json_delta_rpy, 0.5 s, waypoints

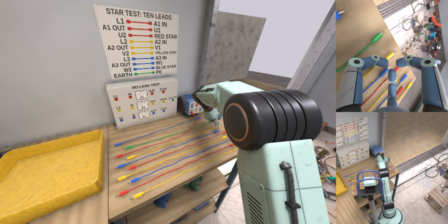R 495 -335 905, 0 -61 -79, -87 -40 31, 20, tips 0 -18 133, 15 9 132, -16 9 133. Base. Head -24 30. Camera 101 173 1307, 79 -35 -51, -41 -91 0

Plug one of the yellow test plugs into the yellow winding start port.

{"arm": {"position": {"x": -3.5, "y": -40.4, "z": -40.5}, "rotation": {"roll": 0.0, "pitch": 0.0, "yaw": -4.4}, "grip": 0.15, "thumb": {"thumb_x": 0.0, "thumb_y": -1.0, "thumb_z": 0.0}, "index": {"index_x": 1.0, "index_y": 0.0, "index_z": 0.0}, "middle": {"middle_x": -0.9, "middle_y": 0.4, "middle_z": 0.2}}, "base": {"forward": 0.2, "left": 0.0, "turn_left": 0.0}, "head": {"pan": 0.1, "tilt": 0.0}}
